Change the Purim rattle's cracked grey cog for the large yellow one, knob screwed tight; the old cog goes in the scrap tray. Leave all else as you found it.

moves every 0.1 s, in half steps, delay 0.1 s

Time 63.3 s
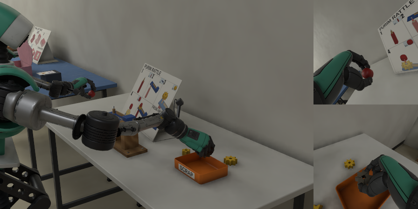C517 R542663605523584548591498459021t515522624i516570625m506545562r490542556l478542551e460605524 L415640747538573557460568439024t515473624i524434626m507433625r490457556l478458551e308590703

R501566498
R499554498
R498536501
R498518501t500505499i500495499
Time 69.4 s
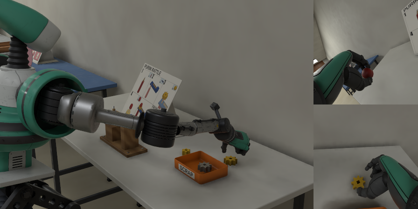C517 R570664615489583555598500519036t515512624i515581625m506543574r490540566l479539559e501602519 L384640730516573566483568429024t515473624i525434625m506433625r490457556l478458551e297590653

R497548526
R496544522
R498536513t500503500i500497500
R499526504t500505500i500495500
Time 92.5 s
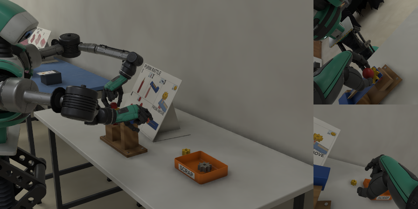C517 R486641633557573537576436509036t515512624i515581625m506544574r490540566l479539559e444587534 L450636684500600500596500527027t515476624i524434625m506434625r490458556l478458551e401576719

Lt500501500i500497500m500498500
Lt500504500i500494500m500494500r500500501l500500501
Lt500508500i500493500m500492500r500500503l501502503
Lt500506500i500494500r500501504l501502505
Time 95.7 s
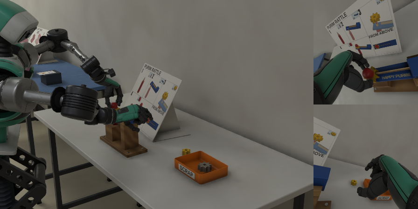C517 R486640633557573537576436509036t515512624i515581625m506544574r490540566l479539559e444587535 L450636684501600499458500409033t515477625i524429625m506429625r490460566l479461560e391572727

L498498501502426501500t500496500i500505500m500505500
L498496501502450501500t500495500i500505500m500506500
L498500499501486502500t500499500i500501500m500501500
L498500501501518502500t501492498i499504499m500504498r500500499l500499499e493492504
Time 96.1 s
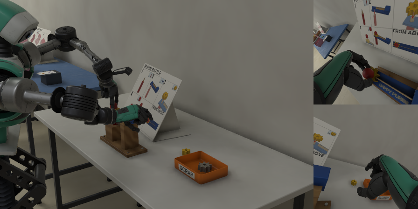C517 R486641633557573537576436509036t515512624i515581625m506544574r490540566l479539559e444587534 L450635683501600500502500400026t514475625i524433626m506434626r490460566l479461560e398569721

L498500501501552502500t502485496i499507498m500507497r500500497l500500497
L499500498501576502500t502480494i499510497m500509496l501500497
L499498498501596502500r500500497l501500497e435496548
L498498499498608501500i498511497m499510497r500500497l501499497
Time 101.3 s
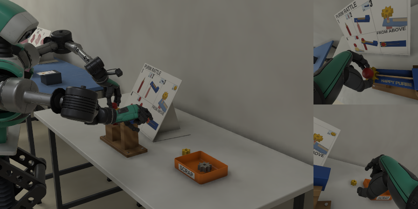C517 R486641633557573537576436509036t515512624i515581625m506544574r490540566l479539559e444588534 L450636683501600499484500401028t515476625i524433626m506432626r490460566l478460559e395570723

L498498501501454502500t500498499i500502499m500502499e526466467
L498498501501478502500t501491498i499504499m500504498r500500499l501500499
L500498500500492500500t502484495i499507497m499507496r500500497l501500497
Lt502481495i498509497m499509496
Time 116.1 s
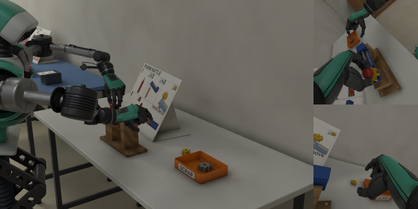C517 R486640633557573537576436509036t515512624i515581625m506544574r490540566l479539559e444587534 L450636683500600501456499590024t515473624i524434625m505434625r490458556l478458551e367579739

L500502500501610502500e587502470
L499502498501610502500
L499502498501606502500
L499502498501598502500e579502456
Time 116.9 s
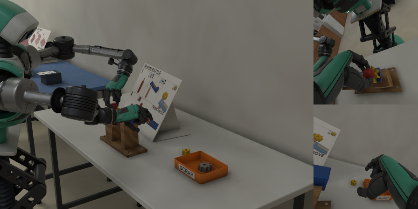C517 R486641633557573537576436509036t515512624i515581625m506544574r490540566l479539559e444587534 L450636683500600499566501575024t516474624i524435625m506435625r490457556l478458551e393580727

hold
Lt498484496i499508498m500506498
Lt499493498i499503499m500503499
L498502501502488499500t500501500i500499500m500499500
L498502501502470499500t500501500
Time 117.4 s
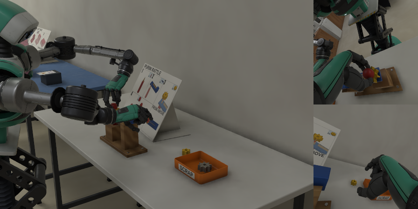C517 R486641633557573537576436509036t515512624i515581625m506544574r490540566l479539559e444587534 L450636683500600499564501577026t516476624i524434625m506435625r490457556l478458551e393580727

L498502501502442499500t500501500i500498500m500498500e457498530
L498500501499422498500t500501500i500498500m500498500
L499498502499412498500t501503500i500496500m500496500e428494540
L499498502499410498500t499499500i500503500m500503500r500503510l501503508
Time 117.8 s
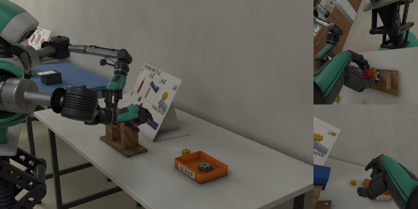C517 R486640633557573537576436509036t515512624i515581625m506544574r490540566l479539559e444588534 L450636683500600500515500599032t516478624i524431625m506431625r490457556l478458551e382580734

L500498500499408498500t499499500i500505500m500505500
L499500498499412498500t499499500m500505500
L500496500499430498500i500505500m500500499
L500496500498452499500i500505500m500499499e460494512
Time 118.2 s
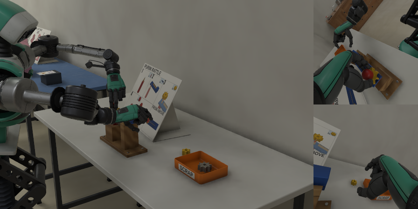C517 R486641633557573537576436509036t515512624i515581625m506544574r490540566l479539559e444587534 L450636683499600500465499594028t515478624i524437625m506434626r490460566l479461559e369580739

L500498500499474498500i500505500
L500500500499494498500t501493499i499503499m500504499
L500500500500514500500t501484497i498506498m500508498r500500497l500499498
L501500502500530500500t502482496i498506497m500509498l501500497
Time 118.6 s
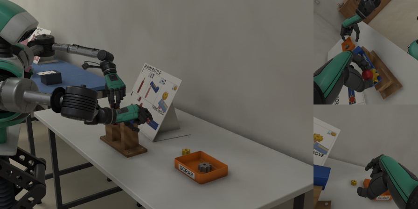C517 R486640633557573537576436509036t515512624i515581625m506544574r490540566l479539559e444587534 L450636683500600500458500591025t515476624i524439626m506435625r490460566l479461559e367579739

L500500500500538500500t501480495i498509497m499509497
L500500500500540500500t501478494i498511496m499511496r500500497l501499497
L500500500501542502500t499477492i498513495m499511495l501499497
L500500500501542502500t498474491i498515495m500513495r500500497e534498488
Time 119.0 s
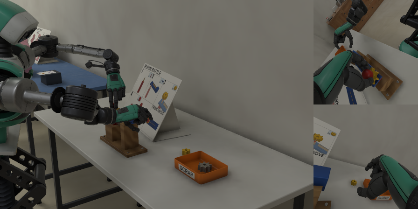C517 R486640633557573537576436509036t515512624i515581625m506544574r490540566l479539559e444587534 L450636683500600500484500599022t519474624i523438625m505436625r490460561l479460555e373580738

L500500500500540500500t498471489i498516494m500514494r500499497l500500498
L502498501500540500500t498468488i498518493m500515493l500500498
L502498499500540500500t497468488r500499497
L502500499502540499500l500499498
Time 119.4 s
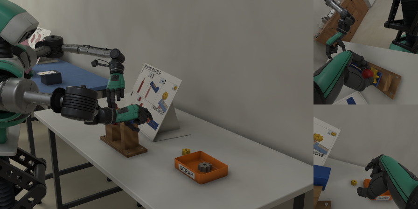C517 R486640633557573537576436509036t515512624i515581625m506544574r490540566l479539559e444588534 L450636683500600499515501599021t520473624i525439625m505436625r490459558l479460552e379580735

L502498499502540499500t495469487i496517493r500499498e536494481
L502498499502542501500
L502498499501542502500
L504498499500542500500t494470488m501516493r500499499l500499500
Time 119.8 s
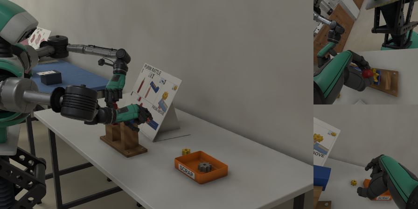C517 R485640633557573537576436509036t515512624i515581625m506544574r490540566l479539559e444587534 L450636683500600500539500592020t520473624i524439625m505436625r490459557l479459551e386580731

L503498497500540500500
L503498497502540499500t492470488r500498499
L503498497502542499500e532492476
L505498496502542499500t490470488i498515494m499515493
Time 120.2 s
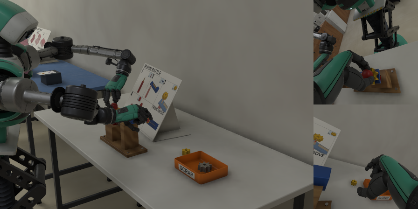C517 R485640633557573537576436509036t515512624i515581625m506544574r490540566l479539559e444587534 L449636683500600499565500576019t522473624i523440625m507436625r490457556l478458551e391580728

L505498496502542499500
L505498496500542500500t488470487
L507498494500542500500
L508498493502540499500t487472488i498511496m499516493
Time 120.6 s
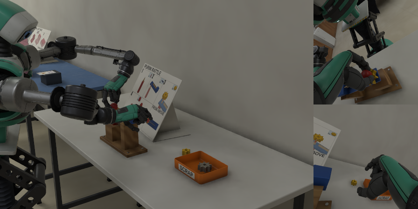C517 R485640633557573537576436509036t515512624i515581625m506544574r490540566l479539559e444587535 L449636684500600499581501558016t522470623i523442624m507436625r490457556l478458551e396580724

L508496491502526499500
Lt485475489m499518492
L507496488499504498500
hold
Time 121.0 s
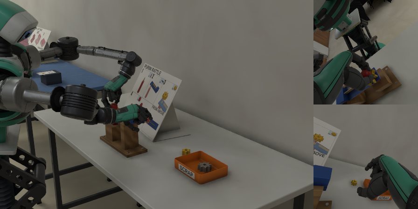C517 R485640633557573537576436509036t515512624i515581625m506544574r490540566l479539559e444587535 L449636685499600500587501549014t522468623i523443624m506435625r490457556l478458551e398580722

hold
Lt494488496i499504498m500509496
L509496487501504498500t501500500i500499500m500501500
Lt500501500m500499500
Lt498502500i500499500m500499500
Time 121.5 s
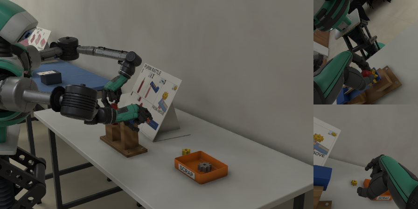C517 R485640633557573537576436509036t515512624i515581625m506544574r490540566l479539559e444587534 L450636684500600500588500548017t526470623i524440625m506434625r490457556l478458551e398580722

L506498492t496502500i499500500m500498500
L505500494500500500500t496502500i499500499m500498500
Lt493508501i500491500m500491500r500502504l501502502
L501500496500496500500t491511501i500487499m500491500r500501503l501503503
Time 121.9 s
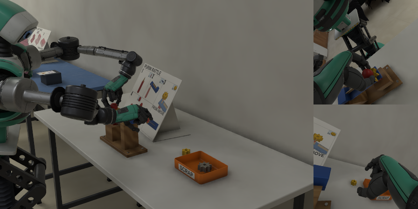C517 R486640633557573537576436509036t515512624i515581625m506544574r490540566l479539559e444587534 L450636683500600500588500547025t524474623i524436625m506432625r490457556l478458551e399580721

L499498496500476500500t490511501i499486500m500494500r500502507l500502505e490492509
L498500501500456500500t495504500i499493500r500500504
L499500502499444498500t499499500i500499501r500500504l500500503
L499500502499442498500r500500502
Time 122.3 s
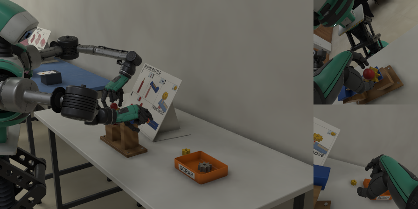C517 R486641632557573537576436509036t515512624i515581625m506544574r490540566l479539559e444587534 L450636683500600500577500564045t514484624i523423625m506424625r490459562l478461556e395580725

L500498500499442498500i500502500r500500502l501500502
L499498498500448500500e464498525
L500498500500466500500r500500502l500500502
Lr500501501
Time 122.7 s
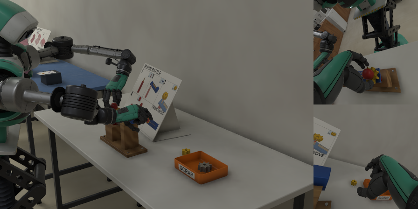C517 R486640633557573537576436509036t515512624i515581625m506544574r490540566l479539559e444587534 L450636683500600500548500588042t515482624i524425625m506424625r490459564l479461558e388580730

hold
Lr500501501
hold
L499500498t500495500i500504500m500505500
L501502498
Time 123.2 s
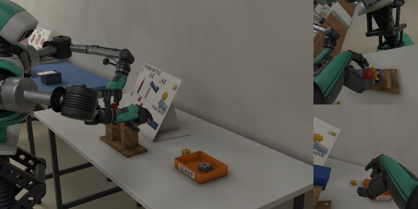C517 R486641633557573537576436509036t515512624i515581625m506544574r490540566l479539559e444587535 L450636683500600500546500589040t515481624i524426625m506425625r490460566l478461559e388580730

Li500504500m500505500
Lt500496500i500504500m500505500
Lt500496500i500504500m500505500
Lt500496500i500504500m500505500
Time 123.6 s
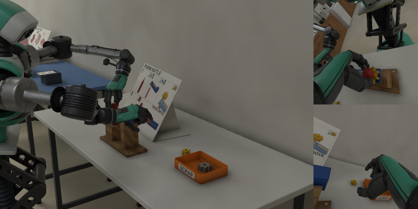C517 R486641633557573537576436509036t515512624i515581625m506544574r490540566l479539559e444587535 L451636683500600500546500589028t515476624i524432625m506433625r490460566l478461559e388580730

Lt500501500i500504500m500505500
Li500504500m500501500
Lt500498500i500499500
Lt501483497i499504499m500505498r500500498l501500499
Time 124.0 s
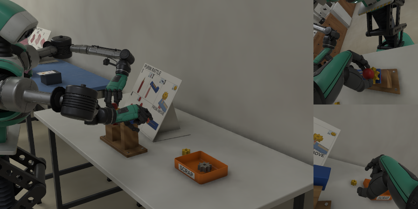C517 R486641633557573537576436509036t515512624i515581625m506544574r490540566l479539559e444587535 L451636683500600500546500589028t515478625i524434625m506434625r490460566l478461559e388580730

L500498500500506500500t503471491i499510497m499512495r500500497l501500497
L500498500500518500500t502474492
L500500500500530500500i499513496m499514494r500500497
L498498499500534500500t501476492r500500497l501500498
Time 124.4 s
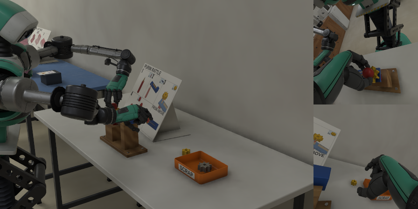C517 R486641633557573537576436509036t515512624i515581625m506544574r490540566l479539559e444587535 L451636683500600500555500583024t517473624i524434625m505435625r491460563l479461557e391580728

L498498499500534500500t500472490i498515495m500514494l501499498
L498498499500534500500t500468488i497516495m500515494r499500497l500499498e522494483
L498498501500536500500t499465485i497518494m500515493r499500497l500500498
L498498499501536502500l500500498
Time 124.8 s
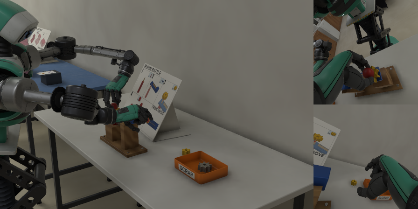C517 R486641633557573537576436509036t515512624i515581625m506544574r490540566l479539559e444587534 L451636683501600500573500568022t521473625i523434625m504437625r490460560l479460554e395580725

L498498501501536502500t496465485r500499497l500499498
L496498501500534500500t493466486
L494498502500528500500
L494498502t491467486r500499499l500499499
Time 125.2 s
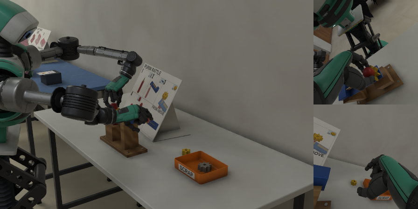C517 R486641633557573537576436509036t515512624i515581625m506544574r490540566l479539559e444587534 L451636683500600499586500551021t522472624i523433625m504439624r490459557l479459552e398580722

hold
Lt490466486m502513494r500499499
hold
Lt496475491i499515495m501510495
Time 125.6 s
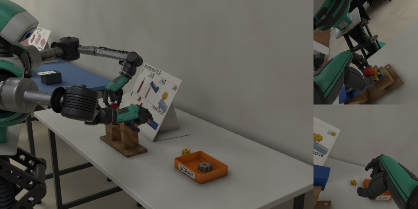C517 R486641633557573537576436509036t515512624i515581625m506544574r490540566l479539559e444587534 L451636683500600499587500549022t519473624i524433625m505438625r490458556l478458551e399580722

L495498504502504499500t499491498i499505499m500504499
Lt502500500i499499500m499500500
L494498502502504499500t502501500i499499500m499499500
L496496501t501501500i500498500m500497500
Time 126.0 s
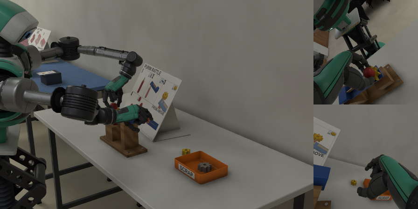C517 R486641633557573537576436509036t515512624i515581625m506544574r490540566l479539559e444587534 L450636683501600500588500548026t521476625i523432625m503437625r490458556l478458551e399580722

L498482501t501501499i500497500m500497499
L499466502t500504499i500494500m500493500r500501502l500501501e496480501
L489450505502500493500t497510499i500490500m501485500l500500503
L476442509506500484500t495510500i500491500m502486501r500501506l500501503
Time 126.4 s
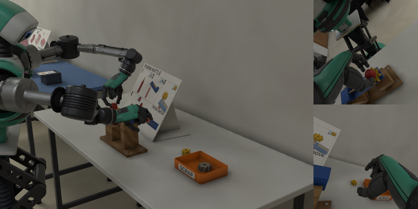C517 R486641633557573537576436509036t515512624i515581625m506544574r490540566l479539559e444587534 L450631683502600500588498547037t521480624i523426626m504430625r490459558l478459552e397577723

L462448513507500475500t495506500i500495500m502491500r500501504l501503504
L453462518510500470500l501502505
L449470519511498466500r500500502l500500503
L447470520512498463500m501500500r500500502l500499503
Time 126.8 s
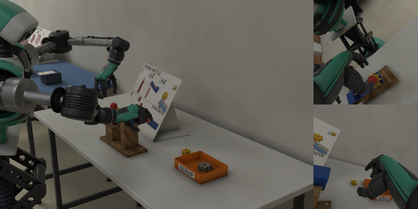C517 R486640633557573537576436509036t515512624i515581625m506544574r490540566l479539559e444587534 L442622687522597507585477547050t516486624i523421626m506421625r490460562l479461557e384573732

L447468520512500463500t499500500r500500502l500500502e410492541
L447470520511500466500r500500502e410498533
L446468520510500464500r500500502e406504528
L446472522512500463500e407516523
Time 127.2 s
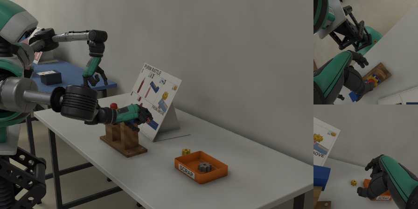C517 R485641633557573537576436509036t515512624i515581625m506544574r490540566l479539559e444587534 L432616691546587515576452544050t515486624i523421626m506421625r490460565l478461559e365573739

L456474519511500467500e419516516
L467480514508500477500r500500501
L481490506
L492496502501500498500
